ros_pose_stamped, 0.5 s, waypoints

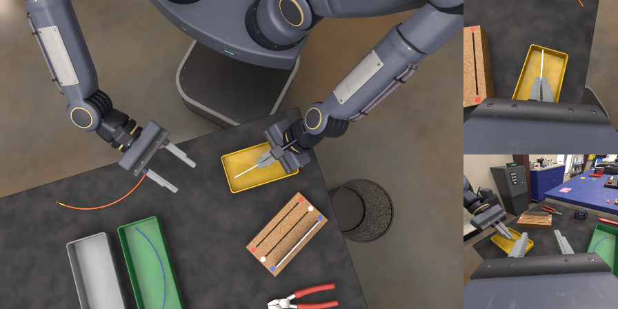R 533 137 175, 13 94 -33, 99 -12 6, 54. L 413 279 51, 50 -32 -80, -55 -84 0, 2. Camera 530 265 938, -11 -7 -99, -47 88 -1
right_pose: {position: {x: 0.5335, y: 0.1367, z: 0.1746}, orientation: {x: -0.599, y: -0.552, z: -0.450, w: 0.366}}
right_gripper: {position: 0.0540}
left_pose: {position: {x: 0.4125, y: 0.2788, z: 0.0506}, orientation: {x: 0.910, y: -0.271, z: 0.301, w: 0.089}}
left_gripper: {position: 0.0020}

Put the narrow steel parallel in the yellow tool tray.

right_pose: {position: {x: 0.5334, y: 0.1367, z: 0.1747}, orientation: {x: -0.599, y: -0.552, z: -0.450, w: 0.366}}
left_pose: {position: {x: 0.4118, y: 0.2789, z: 0.0353}, orientation: {x: 0.910, y: -0.271, z: 0.301, w: 0.088}}
left_gripper: {position: 0.0000}
